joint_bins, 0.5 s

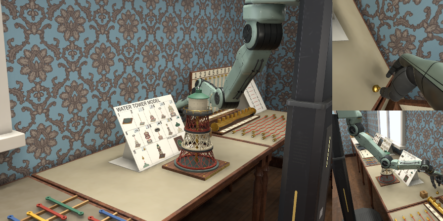R joints 41 39 58 24 -64 -68, 689 -436 835, 9 -31 -94, 96 28 0, 21, tips 19 28 149, 20 85 150, 8 52 90, -13 48 80. Torso joints 628. Base. Camera -391 1257 1348, 57 -79 -22, -81 -58 1

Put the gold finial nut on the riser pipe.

131 133 106 133 143 117 47 128 128 128 128 128 128 128 128 128 128 128 128 128 128 128 128
